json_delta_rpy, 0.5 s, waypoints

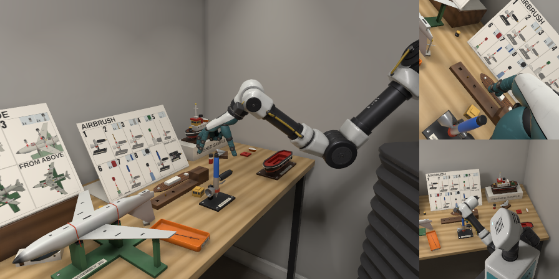R 570 -312 193, 0 -1 -100, 94 -34 0, 96, tips 15 -13 123, 23 104 125, 7 106 125, -10 40 66, -22 39 60. Base. Camera 641 625 538, -5 -95 -31, -100 5 0

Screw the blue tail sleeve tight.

{"arm": {"position": {"x": -28.9, "y": 21.5, "z": 80.0}, "rotation": {"roll": 0.3, "pitch": 0.0, "yaw": 19.7}, "thumb": {"thumb_x": 0.0, "thumb_y": -0.2, "thumb_z": 0.6}, "index": {"index_x": 0.6, "index_y": 1.4, "index_z": -0.1}, "ring": {"ring_x": 0.0, "ring_y": 0.0, "ring_z": -0.3}, "little": {"little_x": 0.2, "little_y": 0.0, "little_z": 0.1}}}
